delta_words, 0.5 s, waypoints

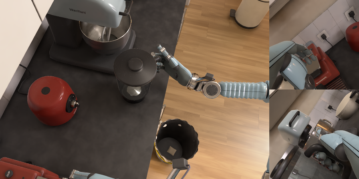R 71 782 468, -88 -18 -44, -45 0 89, 0, tips 56 137 65, 24 81 79, 6 81 83, -13 78 80, -32 86 86. L -64 616 40, 0 100 0, 97 0 -25, 108, tips 16 -23 126, 25 -155 127, 6 -155 127, -11 -156 122, -28 -156 103. Camera 1847, 2 90 43, 100 -2 0

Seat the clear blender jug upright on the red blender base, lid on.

R left 4 up 22 away 7 tipnear 3 tipleft 10t500500500i500500500m500500499r500500501l500498498 L right 0
